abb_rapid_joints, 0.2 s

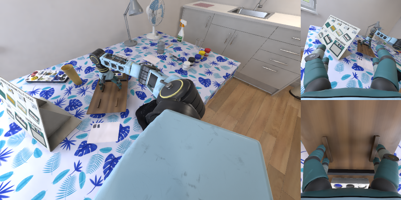R joints 51 47 -37 64 57 -97 -25, 547 -434 56, 0 0 -100, 88 47 0, 112, tips 19 -66 130, 19 66 130, -19 66 130, -19 -66 131. L joints 12 100 -39 131 44 28 140, 441 182 236, 58 -81 -7, -76 -57 32, 112, tips 19 66 131, 19 -66 131, -19 -66 131, -19 66 131. Torso joints 624. Base. Head -67 52. Camera 84 -69 566, 24 -56 -79, -92 -40 0
T_ROB_R: MoveAbsJ [51.1,47.1,-36.7,64.3,57.3,-97.1,-25.2], vmax, fine, tool0;
T_ROB_R: g_MoveTo 111.7;
T_ROB_R: Set_thumb [18.6,-65.9,130.1];
T_ROB_R: Set_index [18.6,65.9,130.3];
T_ROB_R: Set_middle [-18.6,66.0,130.4];
T_ROB_R: Set_ring [-18.6,-65.5,130.6];
T_ROB_L: MoveAbsJ [11.7,100.2,-39.4,130.9,43.6,27.6,139.8], vmax, fine, tool0;
T_ROB_L: g_MoveTo 111.7;
T_ROB_L: Set_thumb [18.6,66.1,131.0];
T_ROB_L: Set_index [18.6,-66.2,131.0];
T_ROB_L: Set_middle [-18.6,-66.2,131.0];
T_ROB_L: Set_ring [-18.6,66.2,131.0];
Set_torso [623.5];
Set_base [0.0,0.0,0.0];
Set_head [-66.6,52.3];

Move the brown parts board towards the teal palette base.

T_ROB_R: MoveAbsJ [49.1,50.1,-35.4,66.0,58.8,-97.0,-16.1], vmax, fine, tool0;
T_ROB_R: g_MoveTo 100.9;
T_ROB_R: Set_thumb [18.6,-53.7,133.6];
T_ROB_R: Set_index [18.6,45.2,135.4];
T_ROB_R: Set_middle [-18.6,44.4,135.7];
T_ROB_R: Set_ring [-18.6,-44.1,135.7];
T_ROB_L: MoveAbsJ [11.8,100.2,-39.5,130.9,43.7,27.7,139.5], vmax, fine, tool0;
Set_base [0.1,-0.1,0.0];
Set_head [-66.5,52.3];
